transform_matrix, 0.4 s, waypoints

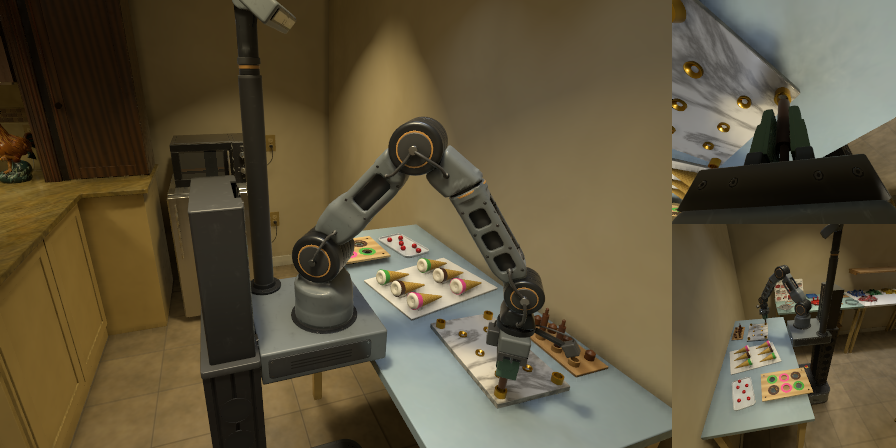R 379 -259 950, 0 0 -100, -64 -77 0, 15. Base. Camera -158 -756 1522, 29 88 -37, 95 -31 1
matrix: 0.771 -0.636 0.001 0.379 -0.636 -0.771 -0.004 -0.259 0.003 0.002 -1.000 0.950; gripper: 0.015
base: 0.000 0.000 0.000

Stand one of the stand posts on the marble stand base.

matrix: 0.779 -0.626 -0.022 0.382 -0.626 -0.780 0.017 -0.258 -0.028 0.000 -1.000 0.944; gripper: 0.000
